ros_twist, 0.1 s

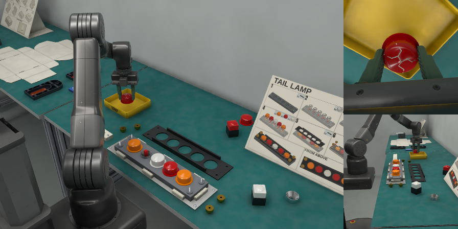R 531 382 71, -1 0 -100, 63 -78 -1, 48. Base. Camera -335 -735 902, 60 58 -55, 69 -73 -2

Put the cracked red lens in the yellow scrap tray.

twist: {linear: {x: 0.001, y: 0.000, z: -0.125}, angular: {x: 0.00, y: 0.00, z: 0.00}}
gripper: {position: 0.043}
cmd_vel: {linear: {x: 0.000, y: 0.000}, angular: {z: 0.00}}
